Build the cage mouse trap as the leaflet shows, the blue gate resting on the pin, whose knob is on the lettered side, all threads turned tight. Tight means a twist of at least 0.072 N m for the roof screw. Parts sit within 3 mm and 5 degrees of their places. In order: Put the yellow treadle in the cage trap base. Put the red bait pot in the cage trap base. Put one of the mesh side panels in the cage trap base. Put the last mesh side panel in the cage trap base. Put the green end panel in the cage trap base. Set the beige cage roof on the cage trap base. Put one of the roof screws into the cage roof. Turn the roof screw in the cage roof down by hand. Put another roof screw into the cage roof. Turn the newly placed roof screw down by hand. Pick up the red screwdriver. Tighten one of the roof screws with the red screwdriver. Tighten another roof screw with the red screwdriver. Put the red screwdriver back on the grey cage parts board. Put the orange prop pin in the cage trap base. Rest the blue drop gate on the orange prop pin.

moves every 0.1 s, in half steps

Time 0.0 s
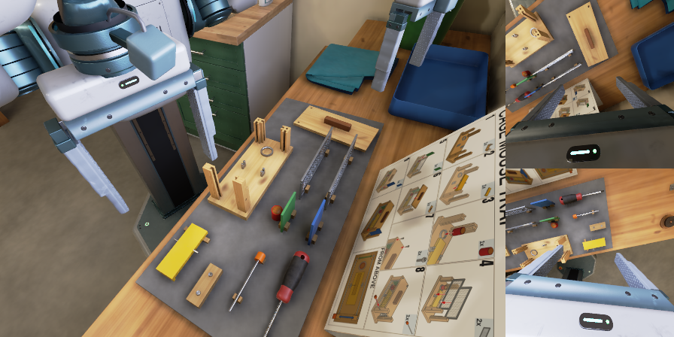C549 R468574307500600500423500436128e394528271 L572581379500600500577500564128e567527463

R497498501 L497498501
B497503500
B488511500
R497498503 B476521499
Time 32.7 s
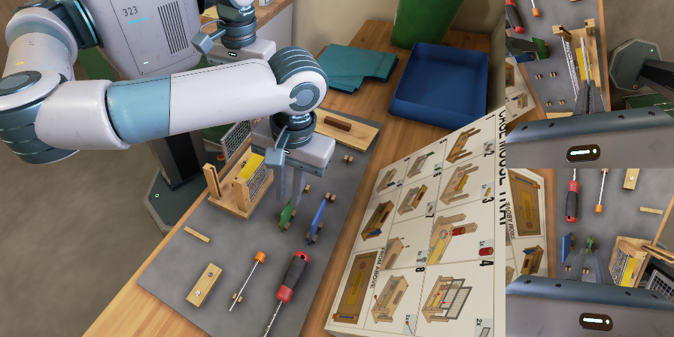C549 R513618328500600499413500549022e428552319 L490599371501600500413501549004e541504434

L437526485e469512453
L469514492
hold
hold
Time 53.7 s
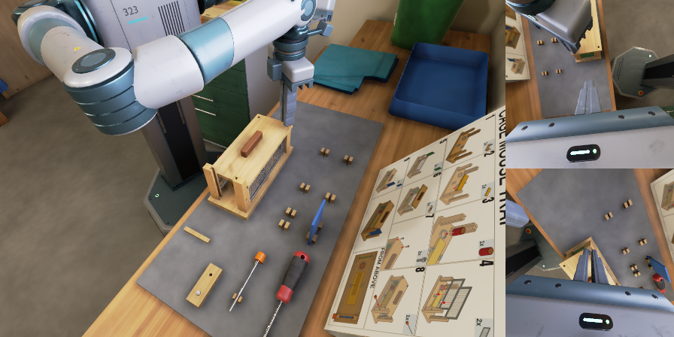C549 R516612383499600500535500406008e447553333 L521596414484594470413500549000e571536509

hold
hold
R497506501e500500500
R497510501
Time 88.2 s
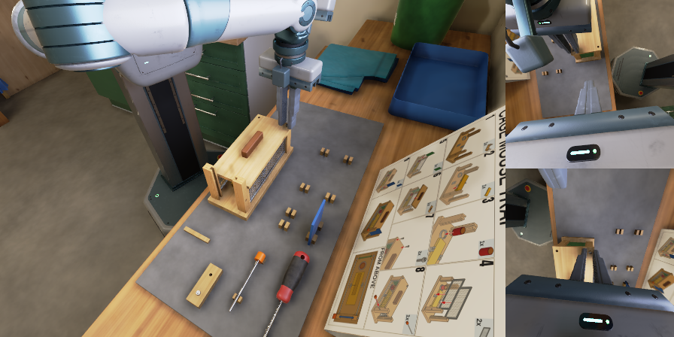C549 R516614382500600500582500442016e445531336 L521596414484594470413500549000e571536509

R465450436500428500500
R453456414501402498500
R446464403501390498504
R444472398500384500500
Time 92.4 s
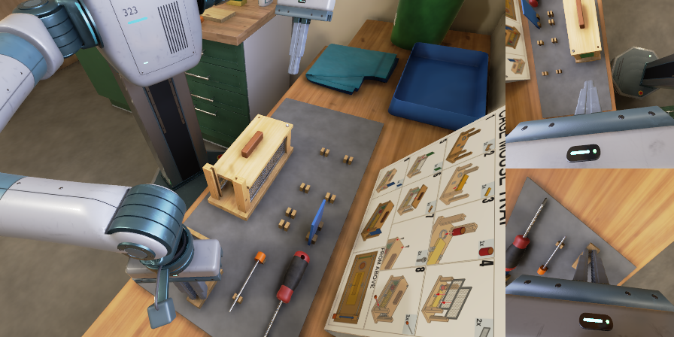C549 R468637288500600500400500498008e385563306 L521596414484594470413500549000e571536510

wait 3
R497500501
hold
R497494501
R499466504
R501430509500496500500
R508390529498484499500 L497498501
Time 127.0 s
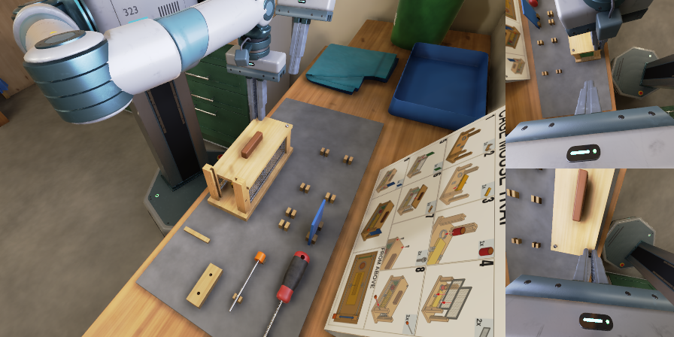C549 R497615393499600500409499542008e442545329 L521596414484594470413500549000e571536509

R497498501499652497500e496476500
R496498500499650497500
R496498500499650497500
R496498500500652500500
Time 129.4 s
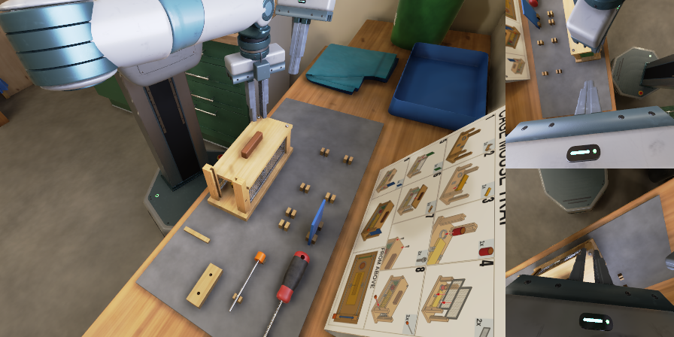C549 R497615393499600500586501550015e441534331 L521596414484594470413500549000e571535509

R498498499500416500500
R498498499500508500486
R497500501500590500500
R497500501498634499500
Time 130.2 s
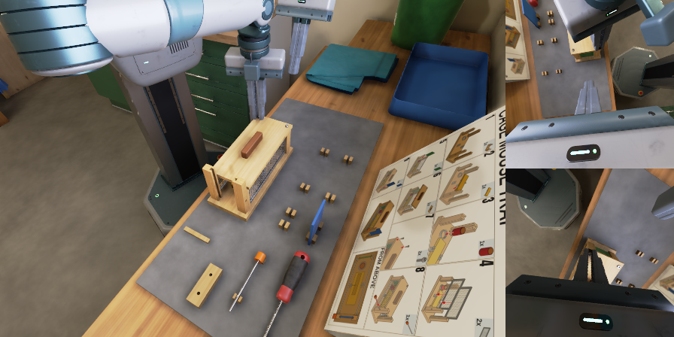C549 R497615393500600499598500479008e440531332 L521596414484594470413500549000e571536509

R496500499500542500500
hold
hold
hold
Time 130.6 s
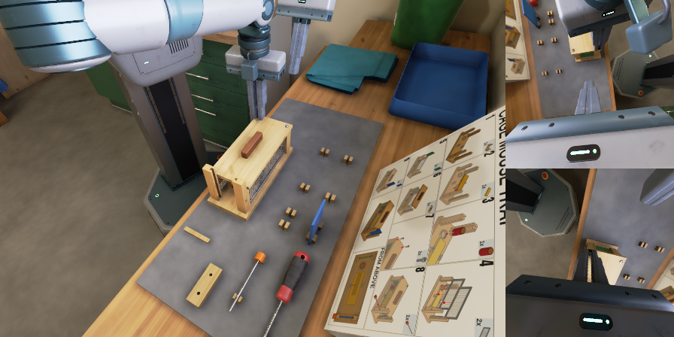C549 R497615393500600500592500461008e440530333 L521596414484594470413500549000e571536509

R496500499500500500510
R496500499500500500508
hold
R497498501
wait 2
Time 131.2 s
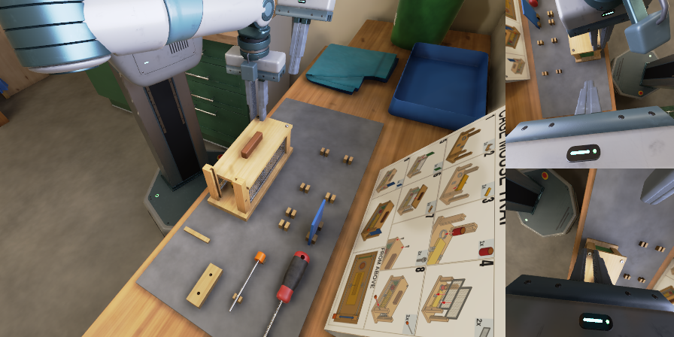C549 R497615393500600500592500461016e440530333 L521596414484594470413500549000e571536509

R497496501
R498482495
R499464487498500499500
R504450452493502501500
R511448414487504506500
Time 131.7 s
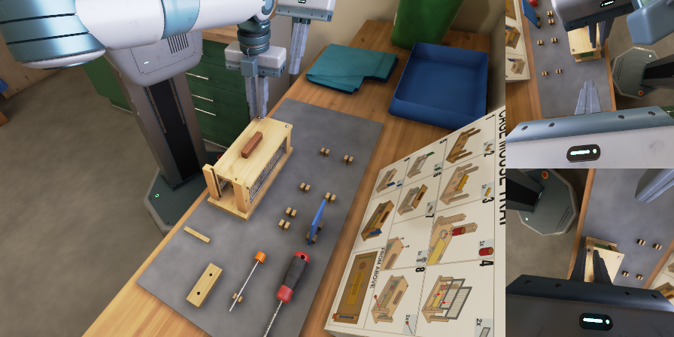C549 R498611390499600499592500461016e439527332 L521596414484594470413500549000e571536509

R519454372482504508500
R522464343478506511534
R524474328476506512500
R524484322474506511500
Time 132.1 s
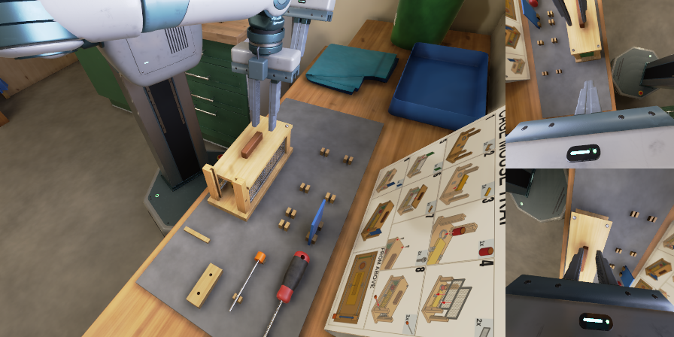C549 R502605367494599488591501458045e435524331 L521596414484594470413500549000e571536509

R525492320474506511500
R525500320474506511500
R525510320474506511500
R524518322472506510500
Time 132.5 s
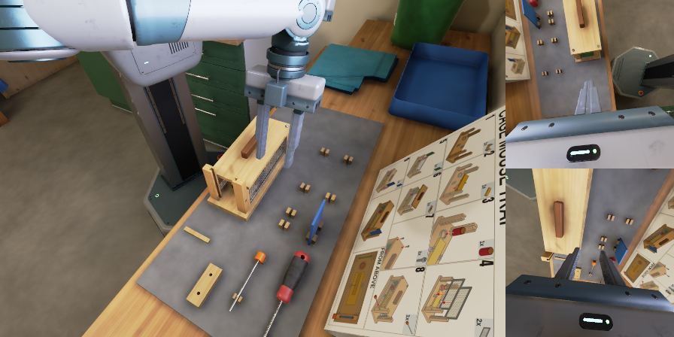C549 R506604338487596476589501455050e435525330 L521596414484594470413500549000e571536509

R523530324472506510500
R522542328474506511500
R521566340476504512500
R519586355478504511500
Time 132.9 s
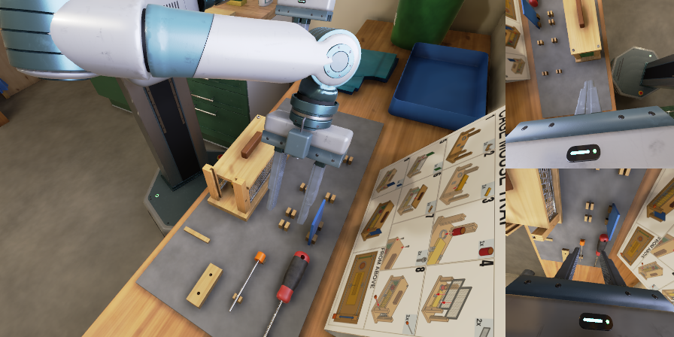C549 R511611310479591464587501451050e441533332 L521596414484594470413500549000e571536509

R513600391482502508500
R508600426
R502574462491500501500
R502542486
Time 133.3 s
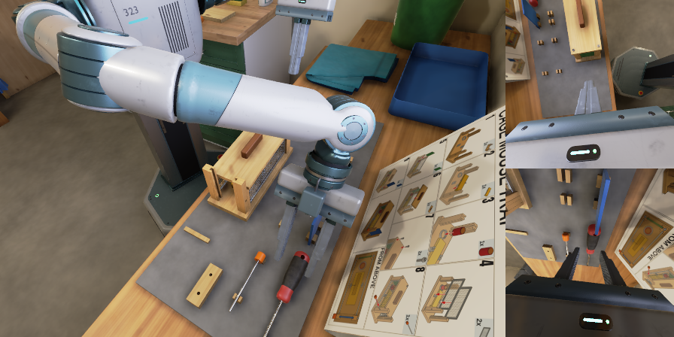C549 R513626295475587458587501450050e447546334 L521596414484594470413500549000e571536509

hold
hold
hold
hold
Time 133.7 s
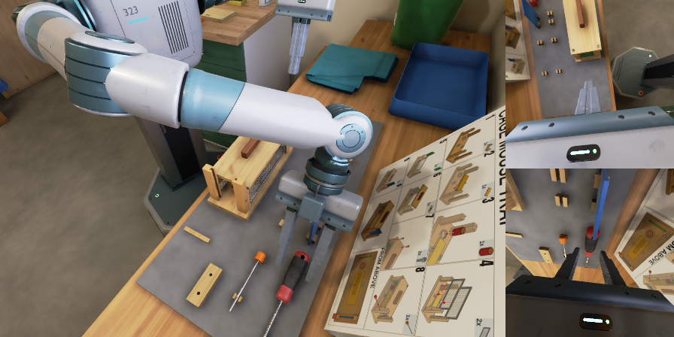C549 R513628295475587457587500450050e448547334 L521596414484594470413500549000e571536509

R496520499500498500500
R494540498
R494556498e510534506
R496558500
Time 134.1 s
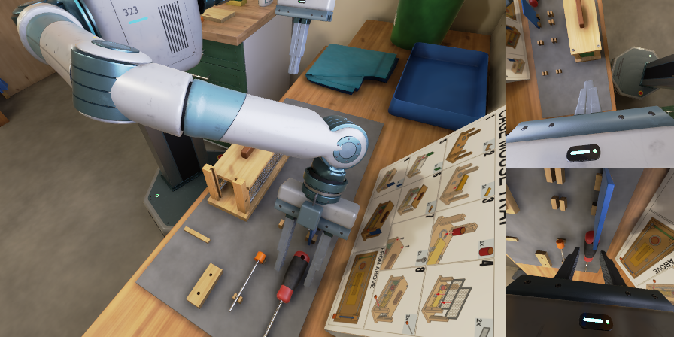C549 R513635295475587456587500451050e448550334 L521596414484594470413500549000e571536509

R497540501
R497520501498500499460
R497506501498500499460
R497500501500500500460
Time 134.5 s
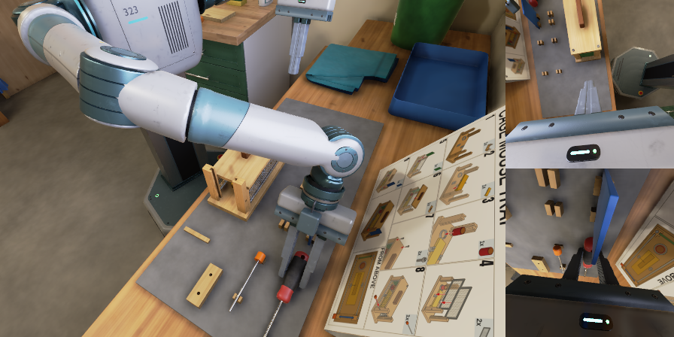C549 R513638295475586456587500451033e449553335 L521596414484594470413500549000e571535509

R497500501500500500490
R497500501500500500490
R497500501500500500490
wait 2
R497494503
R497466503501498498500
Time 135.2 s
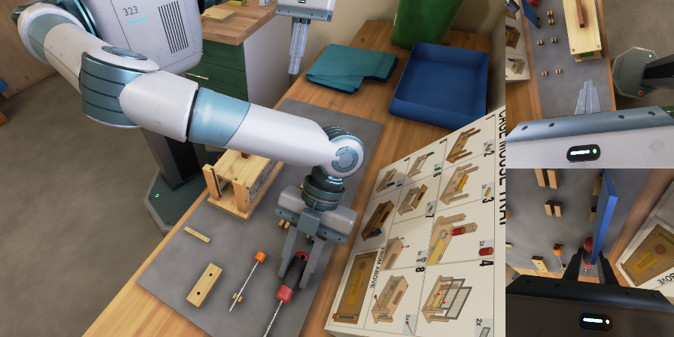C549 R513638295475586456587500451033e449553335 L521596414484594470413500549000e571536509

R499432508503498497500
R501388520509494493500
R501362539516490491500
R503354564529482486500
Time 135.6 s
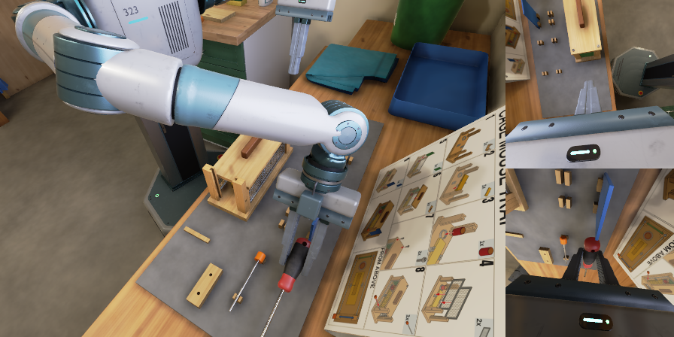C549 R513625297479589459588499453033e445543333 L521596414484594470413500549000e571535509

R506358587539476483500
R507368611551470480500
R511378629558466478500
R510388646567462479500
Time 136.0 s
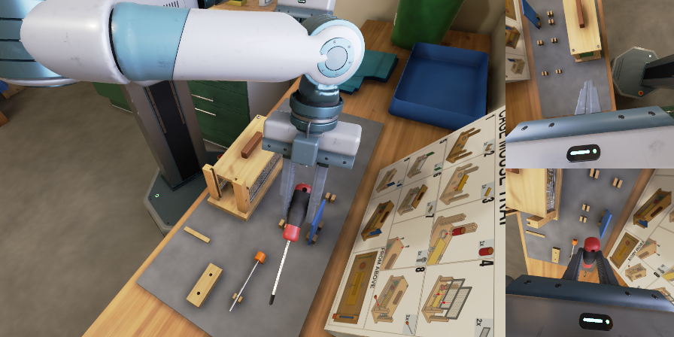C549 R515605311491597476594500465033e434530328 L521596414484594470413500549000e571536509

R508398656574458482500
R506408666581456485500
R504416674584454489500
R501424679588452495500
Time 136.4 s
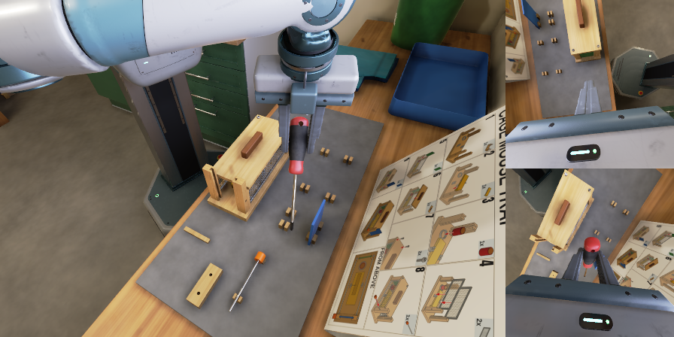C549 R516589336501599516599501487033e430531325 L521596414484594470413500549000e571536510

R498428682590452502500
R495436683592450507500
R494444676588452512500
R492462650576458513500
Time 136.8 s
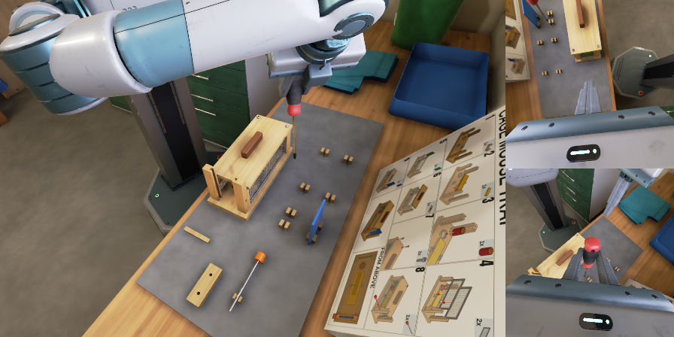C549 R516577369487576564598501518033e441542330 L521596414484594470413500549000e571536510

R491478615559468513500
R491490570538480509500
R493496534
hold
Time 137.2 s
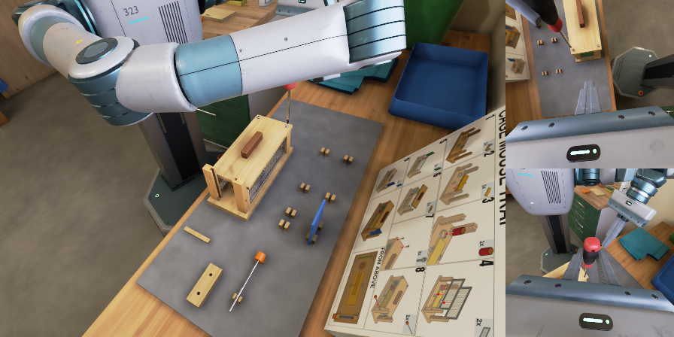C549 R515574384473555579594500533033e449551336 L521596414484594470413500549000e571535509

hold
hold
hold
R497506501500504500500
R496514500500508500500
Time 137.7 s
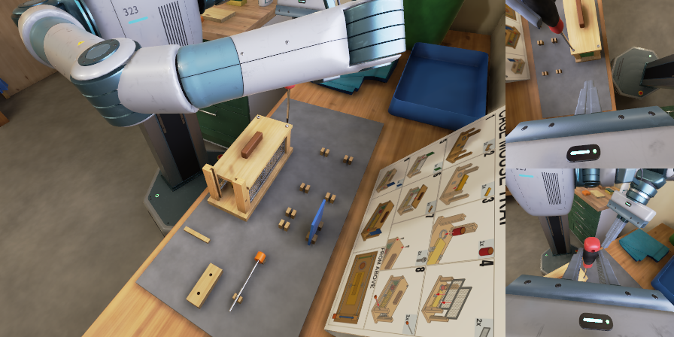C549 R515575384472555579594500533033e449551336 L521596414484594470413500549000e571535509

R496520499500510500500
R496522499500508500500
R498514499500516500500
R497510501500528500500
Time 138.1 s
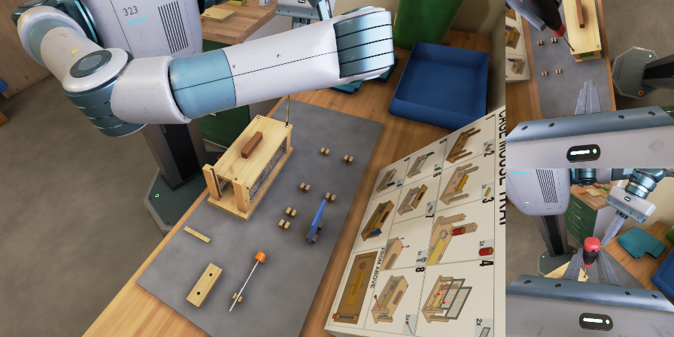C549 R515577384477554581596500527033e446554333 L521596414484594470413500549000e571535509

R497508501498538499500
R498508499498544499500
R498508499497544501500
R500508500497544501500
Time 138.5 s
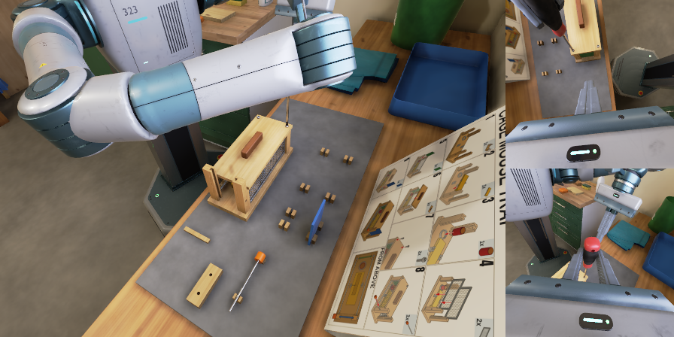C549 R516577384496554584600499505033e434555323 L521596414484594470413500549000e571536509

R500508500497544501500
R500508500497544501500
R498506499497546501500
R499508497497546501500
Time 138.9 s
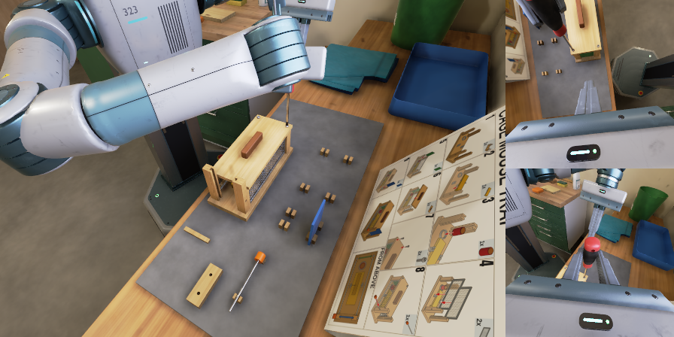C549 R516578384517554583598499480033e421556316 L521596414484594470413500549000e571536510

R499508497497546501500
R499508497497544503500
R501508498497544503500
R501508498497544503500
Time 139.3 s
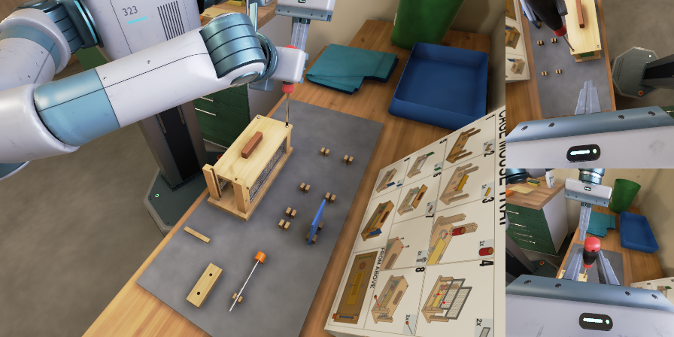C549 R516578384537554576590499457033e410553312 L521596414484594470413500549000e571536510

R499508497499546502500
R499508497499544502500
R496508499499532502500
R496506499497516503500
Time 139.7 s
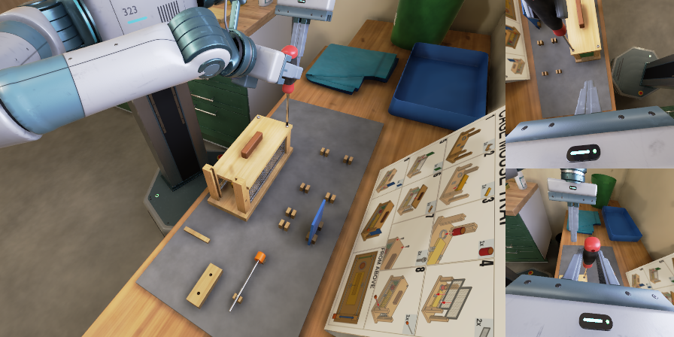C549 R517578383554553565578499437033e401546310 L521596414484594470413500549000e571536509

R497504501497496503500
R497500501499482504500
R497488501499480504500
R496478500
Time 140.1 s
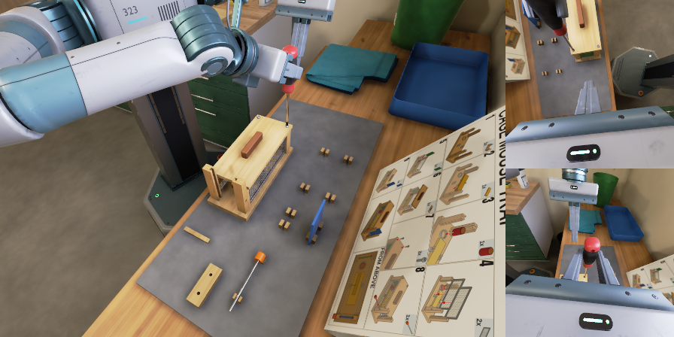C549 R517578383550555568581500441033e403547310 L521596414484594470413500549000e571536509

R495476502
R495482502
hold
R497498501501500498500
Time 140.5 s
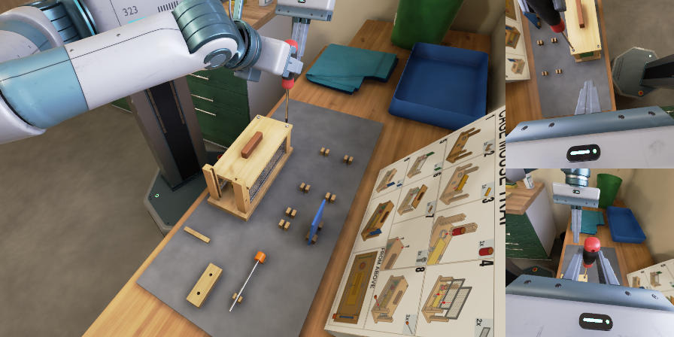C549 R516575384548555568582500443033e404546310 L521596414484594470413500549000e571536510

hold
hold
hold
R477492514500468500500
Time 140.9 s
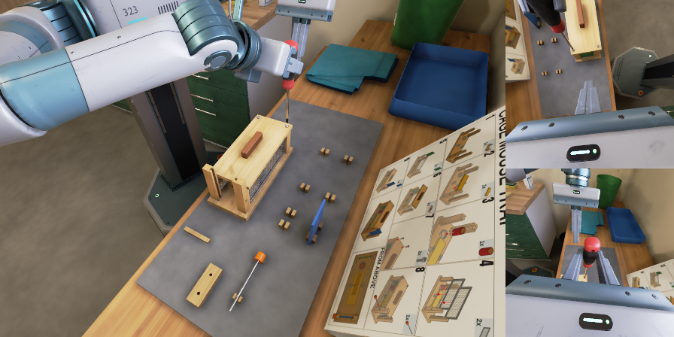C549 R517575384548555569582500443033e404546310 L521596414484594470413500549000e571536510

R457488526500436500500
R440486536500408500500
R433486538501398498500
R429486538501394498500
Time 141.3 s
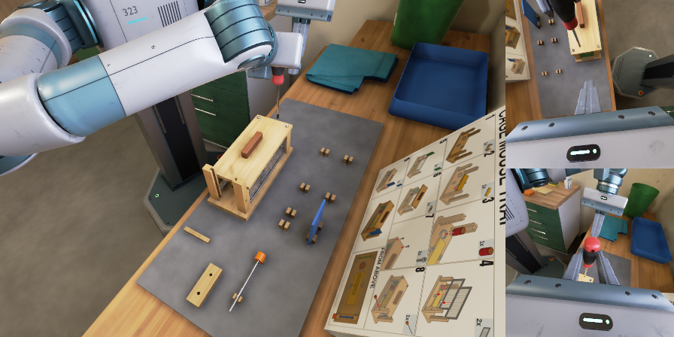C549 R509574388517555582598500480033e416552314 L521596414484594470413500549000e571536509

R428490536503396499500
R432500529502406501500
R444510521502420501500
R461510510500446500500
